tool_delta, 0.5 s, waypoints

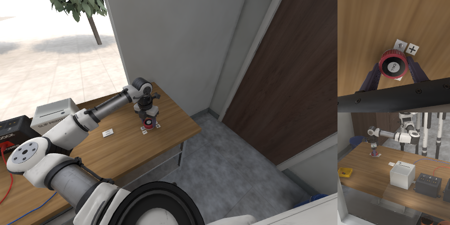R -109 473 400, -1 100 -1, 92 0 -40, 57. Base. Camera 498, 0 70 71, 100 0 0

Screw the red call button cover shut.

R501499499499500486510 B500500500
